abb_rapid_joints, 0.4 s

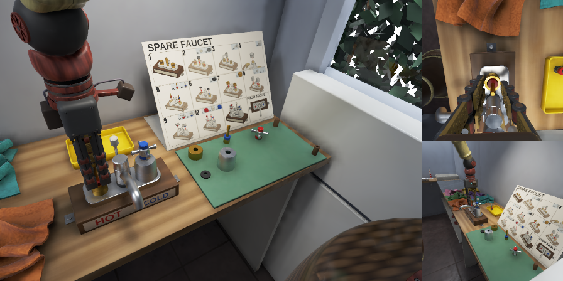R joints -43 24 38 88 0 30 -68, 441 385 971, 0 0 -100, 93 36 1, 29. Torso joints 380. Camera 57 256 1350, 76 -20 -62, -19 -98 9
MoveAbsJ [-43.1,24.0,37.7,87.5,0.1,30.2,-68.0], vmax, fine, tool0;
g_MoveTo 29.2;
Set_torso [380.1];

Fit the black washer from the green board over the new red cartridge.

MoveAbsJ [-43.0,20.0,36.3,89.6,0.1,33.5,-68.1], vmax, fine, tool0;
